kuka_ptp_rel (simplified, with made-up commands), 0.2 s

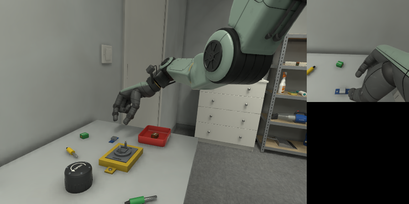R joints 75 25 64 45 -77 -34, 399 -491 72, 29 42 -86, 81 -59 -1, 19, tips 19 30 149, 20 82 150, 8 52 89, -13 49 79. Torso joints 784. Camera 288 161 296, -1 -97 -23, -100 -1 6

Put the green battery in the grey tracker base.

PTP_REL {A1 -3.86, A2 2.96, A3 -6.77, A4 1.46, A5 5.54, A6 2.09}
GRIP(18.7)
